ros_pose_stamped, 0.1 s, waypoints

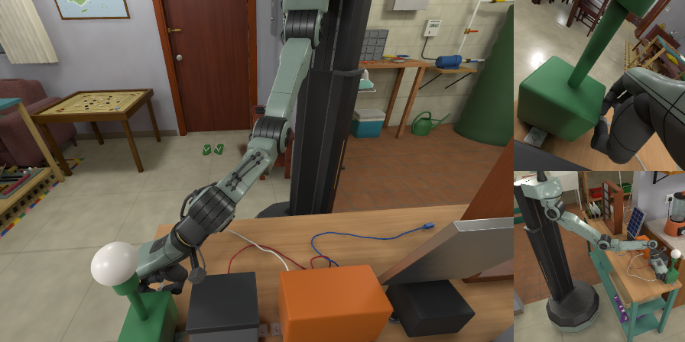R 800 217 39, 8 0 -100, 73 -68 6, 2, tips 19 42 128, 24 70 131, 8 54 75, -13 52 67. Base. Camera 838 583 557, -57 -62 -55, -73 68 -1
pose: {position: {x: 0.8002, y: 0.2168, z: 0.0386}, orientation: {x: 0.915, y: 0.402, z: 0.039, w: 0.015}}
gripper: {position: 0.0017}
thumb: {thumb_x: 0.0187, thumb_y: 0.0415, thumb_z: 0.1279}
index: {index_x: 0.0242, index_y: 0.0704, index_z: 0.1314}
middle: {middle_x: 0.0084, middle_y: 0.0542, middle_z: 0.0754}
ring: {ring_x: -0.0134, ring_y: 0.0521, ring_z: 0.0672}
base: {forward: 0.0000, left: 0.0000, turn_left: 0.000}

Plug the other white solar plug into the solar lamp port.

pose: {position: {x: 0.7952, y: 0.2131, z: 0.0485}, orientation: {x: 0.912, y: 0.408, z: 0.039, w: 0.015}}
gripper: {position: 0.0015}
thumb: {thumb_x: 0.0197, thumb_y: 0.0415, thumb_z: 0.1269}
index: {index_x: 0.0245, index_y: 0.0701, index_z: 0.1305}
middle: {middle_x: 0.0083, middle_y: 0.0539, middle_z: 0.0762}
ring: {ring_x: -0.0133, ring_y: 0.0521, ring_z: 0.0671}
base: {forward: 0.0003, left: 0.0000, turn_left: 0.001}
